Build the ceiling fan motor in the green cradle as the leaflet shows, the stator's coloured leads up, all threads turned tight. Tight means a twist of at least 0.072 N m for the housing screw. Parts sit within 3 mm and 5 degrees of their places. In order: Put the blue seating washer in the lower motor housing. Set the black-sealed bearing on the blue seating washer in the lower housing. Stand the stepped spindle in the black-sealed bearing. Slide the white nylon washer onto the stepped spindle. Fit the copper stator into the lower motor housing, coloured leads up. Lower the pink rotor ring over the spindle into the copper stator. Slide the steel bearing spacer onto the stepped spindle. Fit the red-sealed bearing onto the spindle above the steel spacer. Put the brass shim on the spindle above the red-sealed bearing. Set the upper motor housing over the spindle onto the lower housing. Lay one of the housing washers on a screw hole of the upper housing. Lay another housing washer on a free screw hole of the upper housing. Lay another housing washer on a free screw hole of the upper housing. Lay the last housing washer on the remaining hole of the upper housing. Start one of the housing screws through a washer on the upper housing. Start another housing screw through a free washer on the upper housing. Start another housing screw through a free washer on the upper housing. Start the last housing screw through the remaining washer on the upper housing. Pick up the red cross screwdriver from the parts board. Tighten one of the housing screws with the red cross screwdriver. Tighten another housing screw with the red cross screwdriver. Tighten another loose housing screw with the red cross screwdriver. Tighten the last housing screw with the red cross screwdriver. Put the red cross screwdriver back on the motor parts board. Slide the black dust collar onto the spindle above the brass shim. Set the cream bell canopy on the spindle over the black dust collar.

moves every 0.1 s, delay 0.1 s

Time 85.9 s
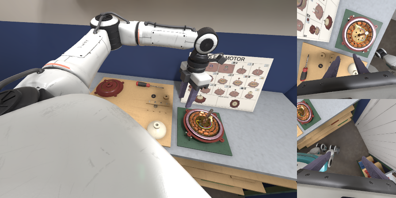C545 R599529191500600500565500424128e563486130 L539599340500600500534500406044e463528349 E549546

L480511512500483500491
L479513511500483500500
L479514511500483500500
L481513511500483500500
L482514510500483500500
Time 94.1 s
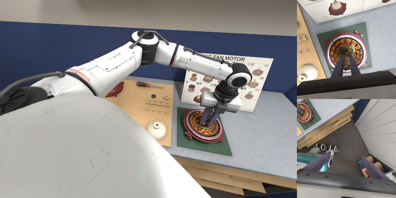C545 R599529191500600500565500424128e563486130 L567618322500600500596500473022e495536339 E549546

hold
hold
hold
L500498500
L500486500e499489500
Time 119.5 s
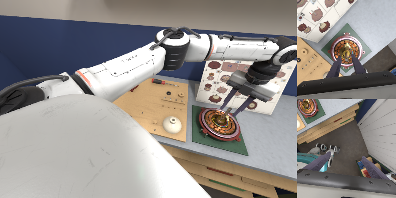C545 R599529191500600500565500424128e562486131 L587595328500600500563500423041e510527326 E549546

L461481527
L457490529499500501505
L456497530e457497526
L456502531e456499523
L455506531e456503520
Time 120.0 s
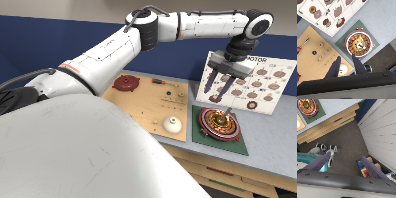C545 R599529191500600500565500424128e563486130 L565588343501600500563500423046e487524342 E549546

L455507531500500501503e458504516
L456508530e459503512
L456507530
L456508530
L456508530500500501503
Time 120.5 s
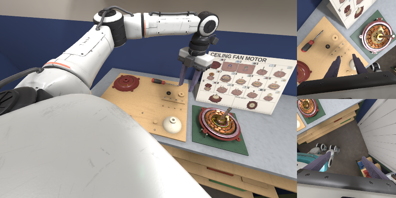C545 R599528191500600500565500424128e563486131 L540591360500600500563500423049e464526349 E549546

L456508530
L456508530
L456508531e466503498
L456508531500500500503
L456508530
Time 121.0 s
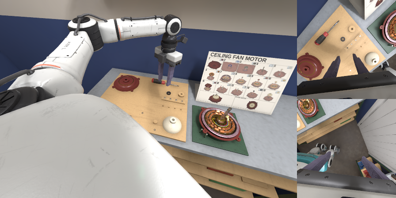C545 R599528191500600500565500424128e563486130 L515596377500600500563500423055e444530349 E549546

L456510530
L457512530
L457513530
L457514530
L457515529e487503496
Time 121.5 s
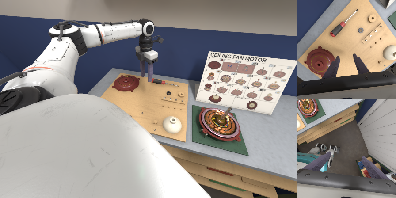C545 R599529191500600500565500424128e563486130 L491602394501600500563499422055e432534346 E549546

L458516529e491501497
L458517529
L458518529
L459518529
L466515525
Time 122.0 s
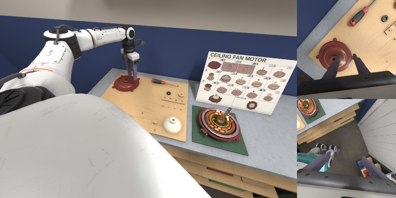C545 R599529191500600500565500424128e563486130 L467612410501600499563499422055e430537346 E549546

L474511518
L487505510
L496501503
L500500501
hold
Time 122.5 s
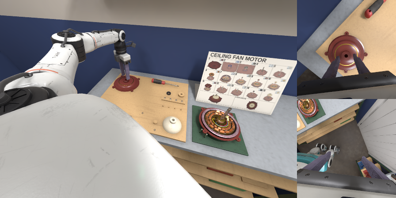C545 R599529191500600500565500424128e563486130 L458616416500600500563500422055e432539346 E549546

hold
hold
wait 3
L500511500
L499521499
L499520500
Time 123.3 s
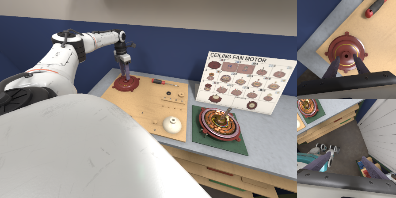C545 R599529191500600500565500424128e563486130 L458619416500600500563500423055e433540347 E549546

L500512500
L500506500
L500502500
hold
L500500500500500500460
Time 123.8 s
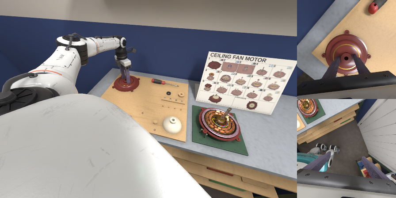C545 R599529191500600500565500424128e563486130 L457624416500600500563500422055e433541347 E549546

L500500500500500500460
L500500500500500500460
hold
hold
L500500500500500500490
L500500500500500500490
L500500500500500500490
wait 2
L502491498
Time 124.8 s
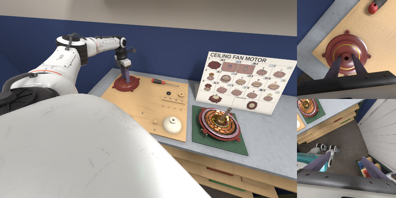C545 R599529191500600500565500424128e563486130 L457624416500600500563500422046e433541347 E549546

L506483496
L517479489
L528479482
Re500500500 L534479477e495490498
L538479474e498490499
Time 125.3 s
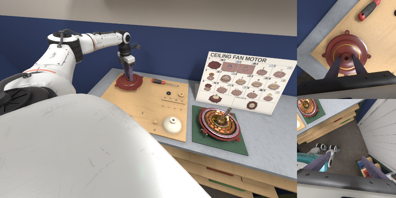C545 R599529191500600500565500424128e563486130 L469615409500600501563501423046e429537345 E549546

L539478472e500493500
L539478472e505494502
L540479473e508493502
L540480473e513492504
L541481472
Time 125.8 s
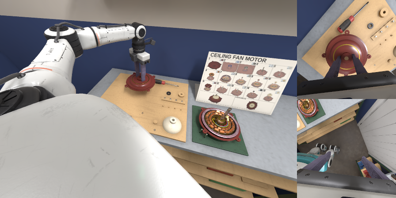C545 R599529191500600500565500424128e563486130 L490603394500600501563501423046e432533346 E549546

L541483471
L541485471
L541486471
L542487472
L542489471e528491503
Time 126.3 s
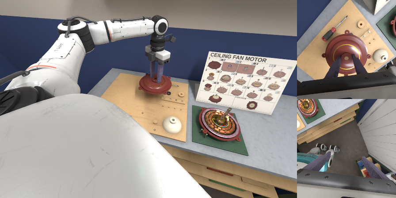C545 R599529191500600500565500424128e563486130 L514596378500600500563500423046e445530349 E549546

L542490471e531491502
L542489471e534493501
L542489471e535493499
L542490471e536492497
L542490471e537493495
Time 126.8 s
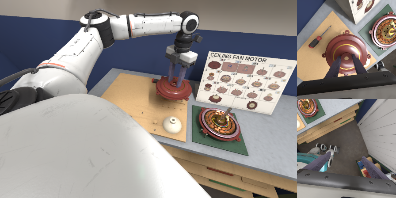C545 R599529191500600500565500424128e563486130 L537591362499600500563500423046e464526349 E549546

L542489471e538494493
L542490471e539494490
L542490471e539494487
L542490471e540494484
L542491471e541496481
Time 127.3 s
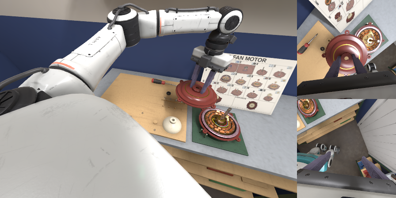C545 R599529191500600500565500424128e563486130 L561586346500600500563500423046e486523342 E549546

L542493471e542496477
L542496471e541499474
L540498473e538500472
L535500475
L528501481
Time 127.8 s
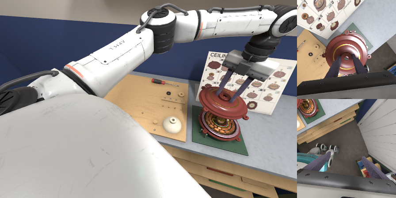C545 R599529191500600500565500424128e562486130 L583584330499600500563500423046e509522327 E549546

L520502487
L510501494
hold
hold
hold
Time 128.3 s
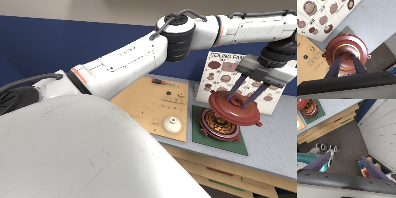C545 R599529191500600500565500424128e563486130 L588585327500600500563500422046e514524322 E549546

L500498499
hold
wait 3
L500508500
L499519500
L499528500
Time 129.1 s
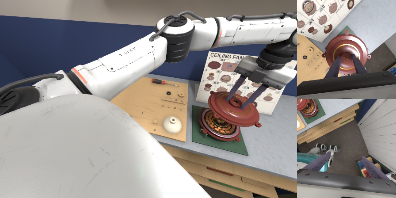C545 R599529191500600500565500424128e563486130 L588590327500600500563500422046e513526323 E549546

L500533501
L500535500e500515502
L500534500e501514501
L499530500e501514501
L499524500
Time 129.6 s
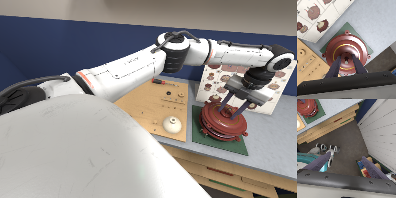C545 R599529191500600500565500424128e563486130 L588609327500600500563500422046e514535324 E549546

L500516500
L500510500
L500507500
L500507500
L500504500
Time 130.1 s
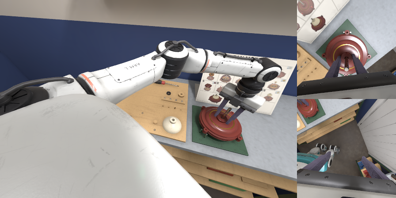C545 R599529191500600500565500424128e563486130 L588616327500600500563500422046e514539324 E549546

hold
hold
L500501500500500500510
L500501500500500500508
hold
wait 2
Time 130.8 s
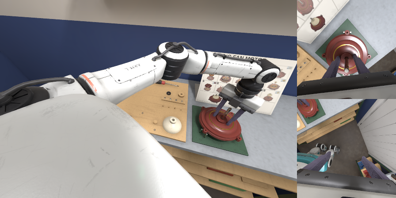C545 R599529191500600500565500424128e563486130 L588616327500600500563500422056e514539324 E549546

hold
L500493500
L500479500
L500463500
L499453500e499475500
L492453501500498500497e494472505
